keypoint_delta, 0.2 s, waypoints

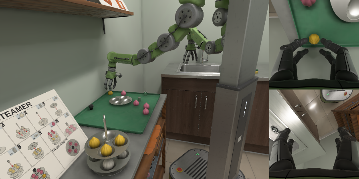R 493 278 1497, 0 100 0, -78 0 -63, 126, tips 18 -74 147, 18 74 147, -18 74 147, -18 -74 147. L -223 425 1266, -20 98 8, -36 0 -93, 33, tips 19 25 147, 18 -25 146, -18 -25 147, -18 25 147. Base. Camera 490, -2 33 94, 100 5 0

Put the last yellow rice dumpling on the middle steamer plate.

R500500499499499500499499500r500500500 L499510500498501496501501504t500500500i500500500m500500500r500500500 B500500500
